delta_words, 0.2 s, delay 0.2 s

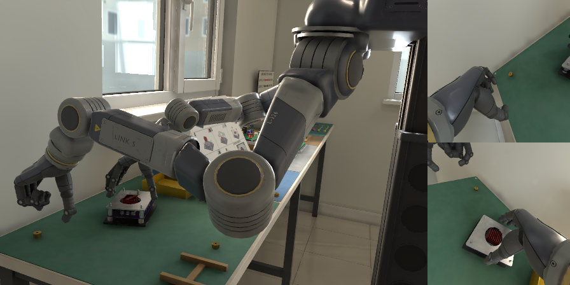R -190 325 860, -1 99 -15, -100 0 4, 96, tips 15 -10 124, 21 102 126, 4 102 126, -12 103 122, -28 101 104. L -305 301 659, 2 100 2, 92 -1 -39, 37, tips 16 -8 119, 16 -77 109, 6 -44 74, -10 -40 66, -21 -39 60. Base. Camera 386, 1 21 98, 100 -5 0

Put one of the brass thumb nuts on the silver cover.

R right 38 up 48 away 42 cw 1t500498499i500502499m500504500r500504499l500504498 L left 23 down 15 away 23 tipleft 2 close 20t501485487i500510499m500501501r500500499l500500500 B500500500
